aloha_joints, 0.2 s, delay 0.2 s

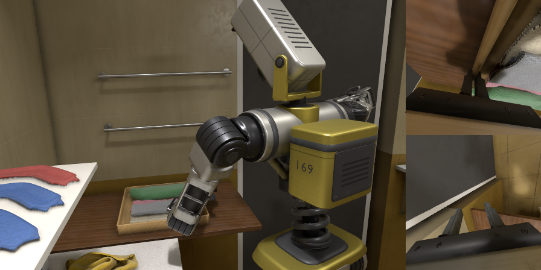R joints 106 67 -121 128 49 -71 1, 447 -300 184, 54 -19 -82, -77 27 -57, 50. L joints 30 8 -44 86 13 -73 25, 529 18 32, 51 -19 -84, 34 94 0, 7. Torso joints 487. Base. Camera -470 558 571, 85 -47 -23, -49 -87 -3
[0.523, 0.135, -0.766, 1.505, 0.222, -1.266, 0.432, 0.06, 1.859, 1.169, -2.115, 2.236, 0.848, -1.231, 0.016, 0.46, 0.487, 0.000, 0.000, 0.000]

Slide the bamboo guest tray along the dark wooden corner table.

[0.517, 0.230, -0.707, 1.532, 0.302, -1.243, 0.365, 0.00, 1.859, 1.169, -2.115, 2.237, 0.847, -1.232, 0.017, 0.46, 0.487, 0.000, 0.000, 0.000]
